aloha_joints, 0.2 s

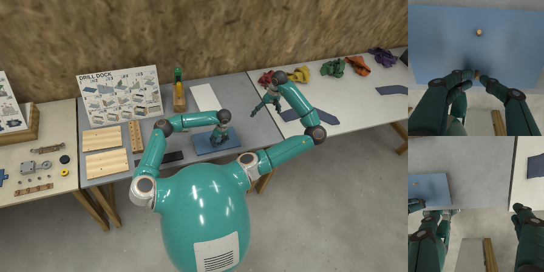R joints 99 117 -42 105 -63 110 -66, 385 -448 214, 0 1 -100, 1 -100 -1, 126, tips 0 -75 145, 12 74 147, -12 74 147. L joints 124 6 -66 82 -93 100 11, 362 -198 41, 0 0 -100, 0 -100 0, 11, tips 0 15 145, 12 -14 147, -12 -13 146. Torso joints 327. Base. Camera -375 184 1235, 55 -22 -81, -28 -96 7
[2.164, 0.108, -1.146, 1.424, -1.615, 1.737, 0.200, 0.09, 0.000, 0.015, 0.145, 0.012, -0.014, 0.147, -0.012, -0.013, 0.146, 1.729, 2.038, -0.732, 1.836, -1.105, 1.917, -1.151, 1.00, 0.000, -0.075, 0.145, 0.012, 0.074, 0.147, -0.012, 0.074, 0.147, 0.327, 0.000, 0.000, 0.000]

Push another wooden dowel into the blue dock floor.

[2.175, 0.109, -1.137, 1.421, -1.606, 1.746, 0.200, 0.09, 0.000, 0.015, 0.145, 0.012, -0.013, 0.147, -0.012, -0.014, 0.147, 1.729, 2.038, -0.732, 1.836, -1.104, 1.917, -1.151, 1.00, 0.000, -0.075, 0.145, 0.012, 0.074, 0.147, -0.012, 0.074, 0.147, 0.327, 0.000, 0.000, 0.000]
